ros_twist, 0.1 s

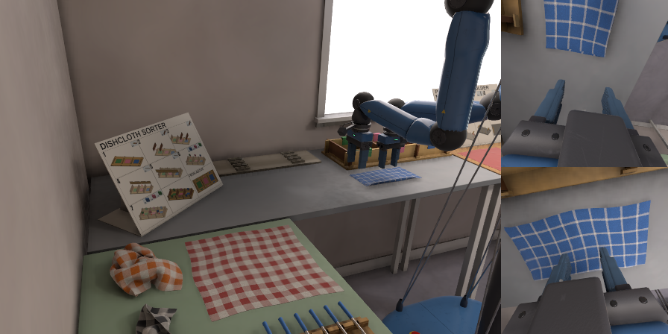R 400 124 55, 0 -1 -100, 1 -100 1, 48. L 372 293 97, 0 0 -100, -100 0 0, 61. Base. Camera -765 1124 629, 87 -32 -38, -34 -94 0

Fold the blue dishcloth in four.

right_twist: {linear: {x: 0.007, y: -0.009, z: -0.083}, angular: {x: 0.00, y: 0.00, z: 0.00}}
right_gripper: {position: 0.048}
left_twist: {linear: {x: 0.000, y: 0.000, z: 0.000}, angular: {x: 0.00, y: 0.00, z: 0.00}}
left_gripper: {position: 0.061}
cmd_vel: {linear: {x: 0.000, y: 0.000}, angular: {z: 0.00}}
